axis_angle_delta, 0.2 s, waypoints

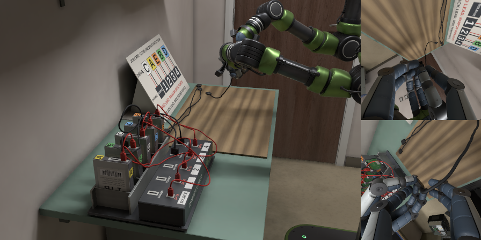R 484 41 257, 27 27 -92, -52 -77 -38, 32, tips 0 -25 145, 12 24 147, -12 24 147. L 497 51 254, 8 -75 -66, 83 -32 46, 13, tips 0 15 146, 12 -12 145, -12 -18 148. Base. Camera 325 1387 690, 24 -87 -43, -97 -26 -2

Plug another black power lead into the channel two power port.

right gripper: 2.5; thumb: 0.0 0.9 0.0; index: 0.0 -0.9 -0.1; middle: 0.0 0.0 0.0
left position: 0.0 0.0 0.0; gripper: 0.0; thumb: 0.0 -0.7 -0.2; index: 0.0 0.0 0.0; middle: 0.0 1.1 -0.4
base: 0.0 0.0 0.0
